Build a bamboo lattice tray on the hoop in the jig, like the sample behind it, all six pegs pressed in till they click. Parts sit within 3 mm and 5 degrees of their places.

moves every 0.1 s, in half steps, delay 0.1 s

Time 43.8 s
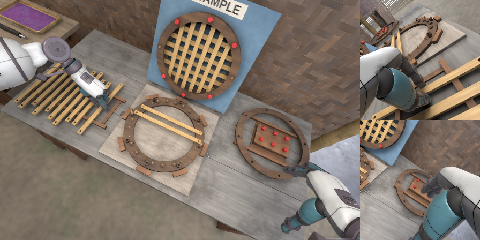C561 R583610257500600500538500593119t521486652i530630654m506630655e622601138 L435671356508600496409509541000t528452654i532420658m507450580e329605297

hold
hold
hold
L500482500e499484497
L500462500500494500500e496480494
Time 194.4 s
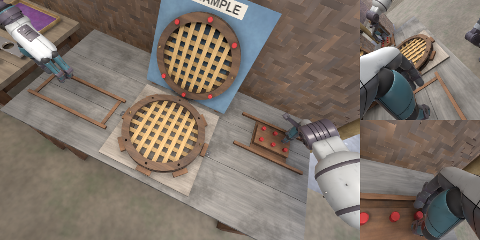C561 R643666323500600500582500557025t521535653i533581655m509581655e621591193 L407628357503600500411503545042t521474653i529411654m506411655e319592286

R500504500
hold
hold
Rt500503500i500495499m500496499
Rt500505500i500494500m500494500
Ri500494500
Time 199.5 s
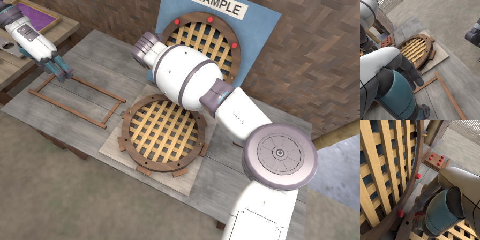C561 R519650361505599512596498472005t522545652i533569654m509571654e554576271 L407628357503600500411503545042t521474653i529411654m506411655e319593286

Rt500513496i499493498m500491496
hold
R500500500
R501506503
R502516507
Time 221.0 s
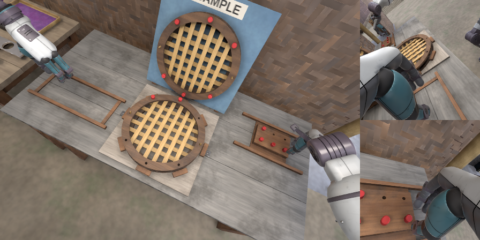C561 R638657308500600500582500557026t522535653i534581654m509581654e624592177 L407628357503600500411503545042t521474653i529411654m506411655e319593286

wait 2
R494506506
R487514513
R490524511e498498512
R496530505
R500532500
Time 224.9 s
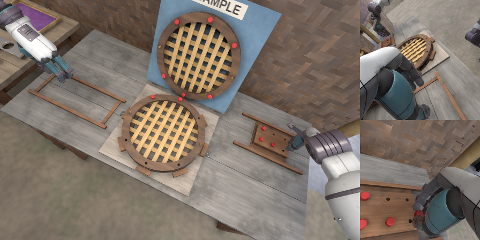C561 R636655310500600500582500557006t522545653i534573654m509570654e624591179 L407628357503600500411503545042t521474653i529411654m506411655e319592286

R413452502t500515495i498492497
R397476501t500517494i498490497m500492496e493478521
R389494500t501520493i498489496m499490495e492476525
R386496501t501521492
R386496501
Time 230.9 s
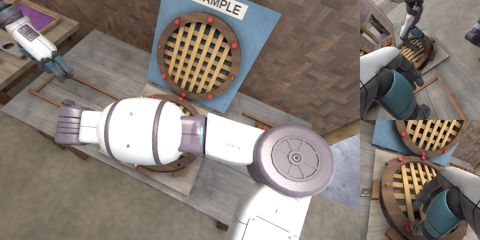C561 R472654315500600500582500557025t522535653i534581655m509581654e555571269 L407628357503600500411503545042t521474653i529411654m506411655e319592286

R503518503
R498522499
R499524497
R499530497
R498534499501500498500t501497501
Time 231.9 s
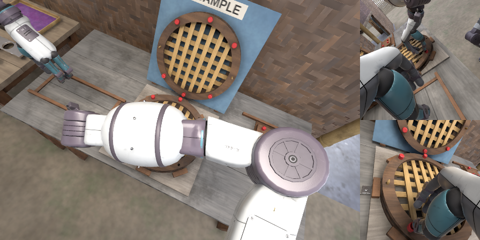C561 R472658315499600500582501557021t520539652i534581655m509581654e556575270 L407628357503600500411503545042t521474653i529411654m506411655e319592286

R501508503t503491503
R503492503t503490503e494488498
R503472503t503490502e501474492
R510452501t501496500e507468485
R543450503t499503499e534470471
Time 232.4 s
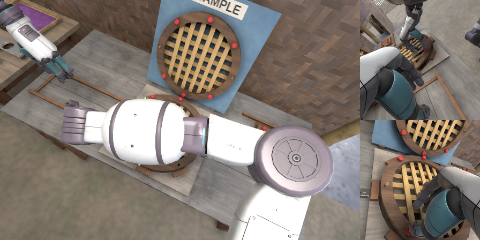C561 R473655316500600500582500557031t523529655i534581655m509581654e556572269 L407628357503600500411503545042t521474653i529411654m506411655e319593286

R579464509t498506499e566484458
R605484515e584496449
R611496515e587502444
R611500515e582504442
R609498514e578502439
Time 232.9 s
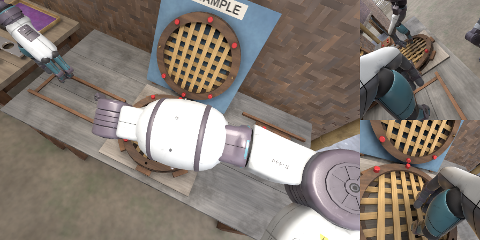C561 R495648318500600500582500557026t521535654i534581655m509581654e572569258 L408628357503600500411503545042t521474653i529411654m506411655e319593286

R610498512e575506438
R611498513e571510437
R613502515e567510435
R613500515e563514436
R609498514e559512435
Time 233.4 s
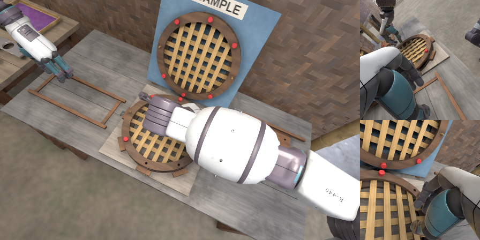C561 R524648322500600500582500557026t521535654i534581655m509581654e591571241 L407628357503600500411503545042t521474653i529411654m506411655e319593286

R610500512e551514439
R611500515e547512439
R611500515e544516441
R611500513e539516443
R611500513e537518445
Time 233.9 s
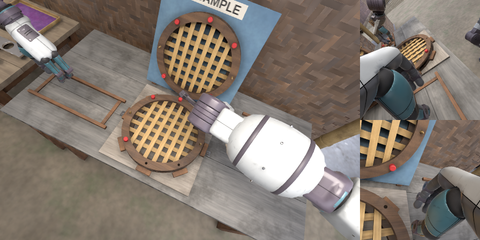C561 R552648325500600500582500557026t521535654i534581655m509581654e605574225 L407628357503600500411503545042t521474653i529411654m506411655e319593286

R611500515e530516451
R610500512e528514452
R610500512e525514455
R611500513e520516462
R611502515500502500500e520518464
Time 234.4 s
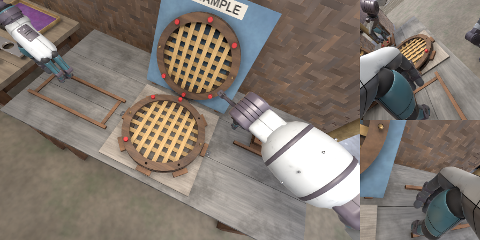C561 R581648328500600500582500557026t521535654i534581655m509581654e612578212 L407628357503600500411503545042t521474653i529411654m506411655e319593286

R611500515e517514468
R609500514e515516471
R610502512e512514476
R601512512e510516482
R589528510e508520488
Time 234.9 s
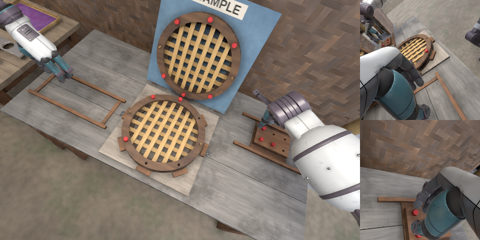C561 R609649332499600499582501557026t521535654i534581655m509581654e616582205 L407628357503600500411503545042t521474653i529411654m506411655e319592286

R556536508
R524546504
R503530503
hold
hold
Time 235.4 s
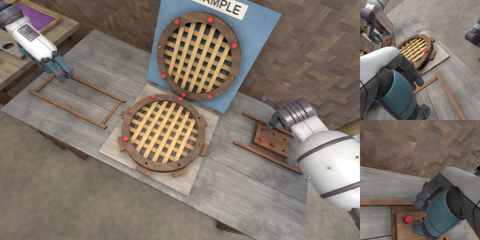C561 R620657333500600500582500557026t521535654i534581655m509581654e618587204 L407628357503600500411503545042t521474653i529411654m506411655e319593286

hold
R494510506
R487520513
R488530511
R496532505
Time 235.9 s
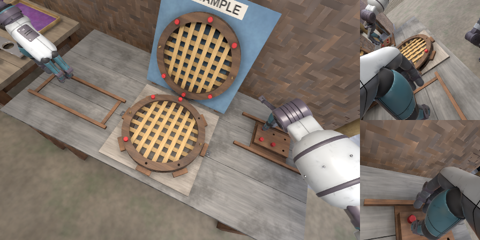C561 R618659334500600500582500557026t521535654i534581655m509581654e617588206 L407628357503600500411503545042t521474653i529411654m506411655e319593286

R500532500e500510506
R501528498e499502504
R500522500e500502500
R500520500
R499510502
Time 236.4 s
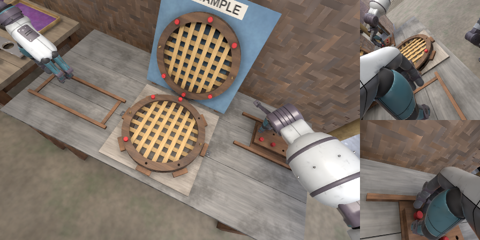C561 R618667335500600500582500557026t521535654i534581655m509581654e617590207 L407628357503600500411503545042t521474653i529411654m506411655e319593286

hold
hold
hold
Rt500503499i500498500m500499500
Rt500506499i500495500m500496500
Rt500506500i500495500
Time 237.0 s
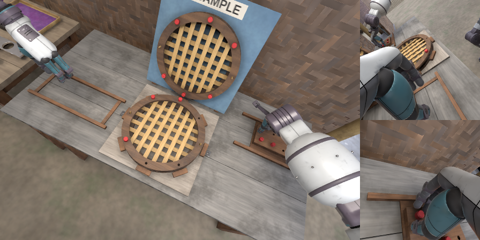C561 R618667335500600500582500557025t521536654i534580655m509581654e617590207 L407628357503600500411503545042t521474653i529411654m506411655e319593286

Ri500495500m500496500
Rt500504500i500495500m500496500
Rt500505500i500495500m500496500
Rt500505500i500494500m500495500
Rt500501500i500499500m500499500
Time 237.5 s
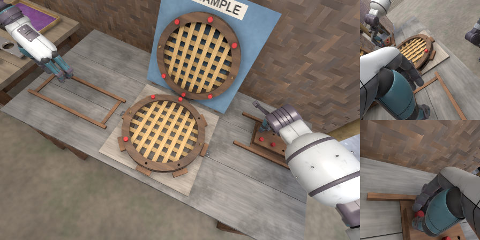C561 R618667335500600500582500557011t521543653i534573655m509575654e617590207 L407628357503600500411503545042t521474653i529411654m506411655e319593286

Rt501509497i499496498m500497498
Rt502518493i498493496m499493496
Rt503523491i498489496m499490495
Ri498489496
Ri498489496m500489496
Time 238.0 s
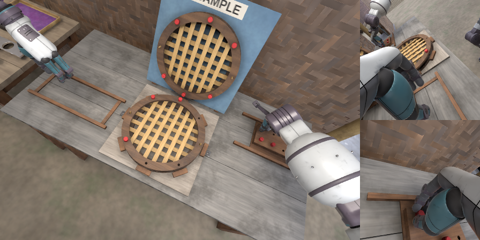C561 R618667335500600500582500557005t521547652i534571654m508574654e617590207 L407628357503600500411503545042t521474653i529411654m506411655e319593286

Rm500488495
hold
hold
R500498500
R500482500
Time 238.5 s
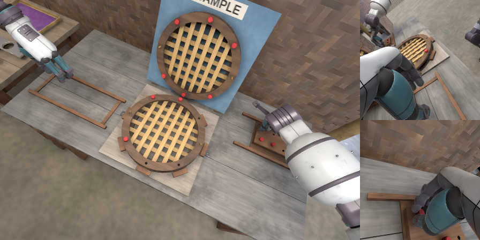C561 R618667335500600500582500557004t522548652i534569654m508574654e617590207 L407628357503600500411503545042t521474653i529411654m506411655e319593286

R500464500t501518494
R498444499
R495434496e498474493
R472426489e498466487
R445428480e497466489
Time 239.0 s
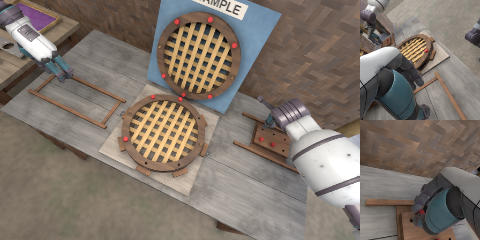C561 R617657335500600500582500557003t522548652i535569654m508575654e617587206 L407628357503600500411503545042t521474653i529411654m506411655e319593286

R417450471e497470491
R402474464
R393494459
R393496461e494484506
R391498461e493484510
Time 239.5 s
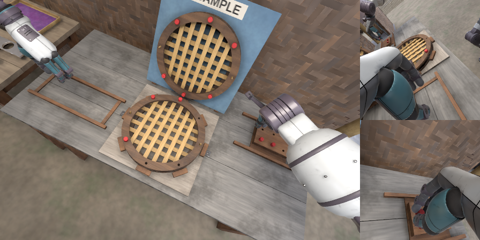C561 R597646327500600501582499557003t522548652i535569654m508575654e616581203 L407628357503600500411503545042t521474653i529411654m506411655e319593286

R391496461e488480517
R391498461
R390498463
R391502461e480482536
R391502461e476480541
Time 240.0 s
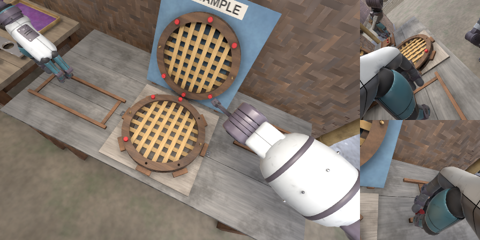C561 R569645317501600501582499557003t522548652i535569654m508575654e614577208 L407628357503600500411503545042t521474653i529411654m506411655e319593286

R391500461e473480546
R389502460e469480551
R391502461e466480554
R391502461e460478559
R390500463e456482564
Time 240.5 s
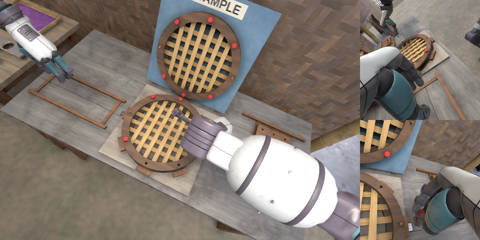C561 R542645307501600501582499557003t522548652i535569654m508575654e607571219 L407628357503600500411503545042t521474653i529411654m506411655e319593286

R389500460e449480568
R391502461499500502500e442482570
R391502461e433478571
R391502461e429478572
R391502461
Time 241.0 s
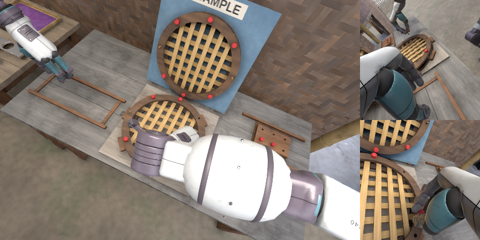C561 R514645297500600501582499557003t522548652i535569654m508575654e594566236 L407628357503600500411503545042t521474653i529411654m506411655e319593286

R395506462
R404514465t500517494m500487494
R436530477e442506551
R471540491
R494530498
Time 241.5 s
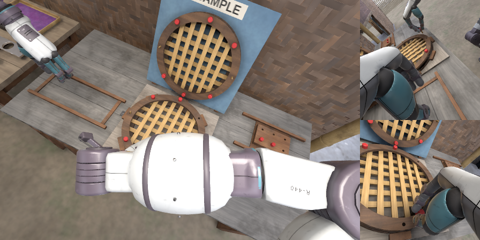C561 R490648288500600501582499557003t522548652i534569654m508575654e575564254 L407628357503600500411503545042t521474653i529411654m506411655e319593286

hold
hold
hold
R494504504
R493508510
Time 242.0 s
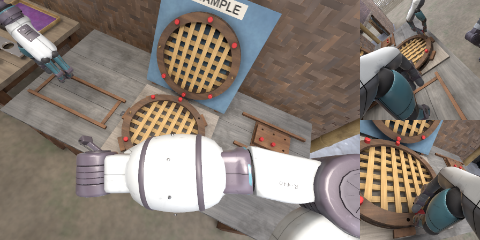C561 R489652288500600500582500557003t522548652i535569654m509575654e574566255 L407628357503600500411503545042t521474653i529411654m506411655e319593286

R493514508
R497514503
R500516500
R500514500
R500516500
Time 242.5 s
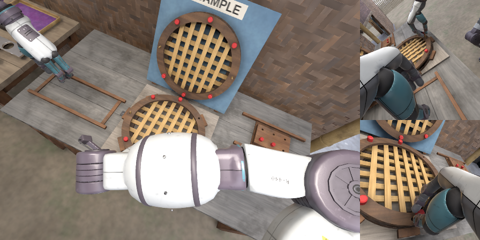C561 R488655289500600500582500557003t522548652i535569654m509575654e573568257 L407628357503600500411503545042t521474653i529411654m506411655e319593286

R500514500
hold
hold
hold
R500506500t500508497i498496499m500493497
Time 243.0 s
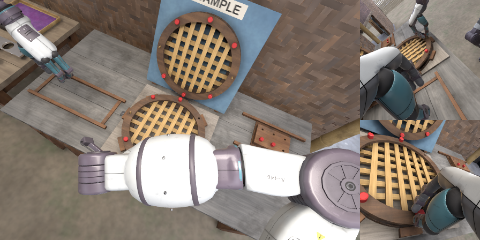C561 R488658289500600500582500557003t522548652i535569654m509575654e572570258 L407628357503600500411503545042t521474653i529411654m506411655e319593286

R500510500t500501500i500499500m500499500
R500510500t500499500i500501500m500501500
R500506500
R500506500t500499500i500501500m500501500
Rt500499500i500502500
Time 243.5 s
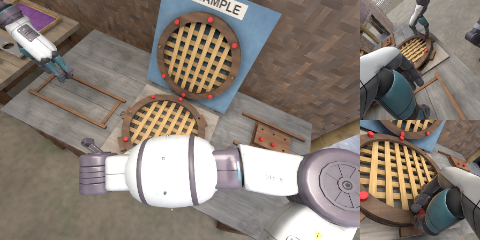C561 R488659289500600500582500557007t522546653i535570654m508577655e572571259 L407628357503600500411503545042t521474653i529411654m506411655e319593286

R500494500t500495500i500506500m500504500
R500484500t500489500i500511500m501508499e500484494
R505476504i499511500m501508499
R510476507t500494501i499505501m501503500
R519482512m500498501
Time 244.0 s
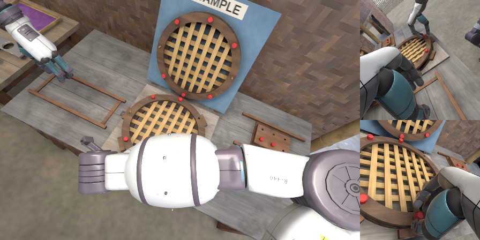C561 R488656290500600500582500557027t521536653i534581654m509585654e573569258 L407628357503600500411503545042t521474653i529411654m506411655e319593286

R527490515m500496500
R527498515
R522504511
R510512507m500499500
R503518503
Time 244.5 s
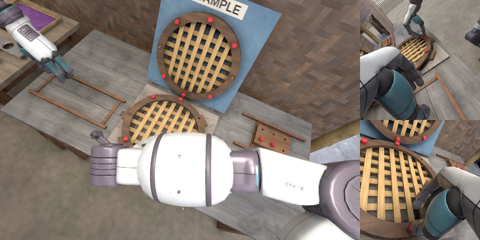C561 R494655293500600500582500557026t521535654i534581655m509581654e578568254 L407628357503600500411503545042t521474653i529411654m506411655e319593286

R500524500
R500526500t500501499
R500532500e493508510
R500532500t501504499e490510511
R500524500
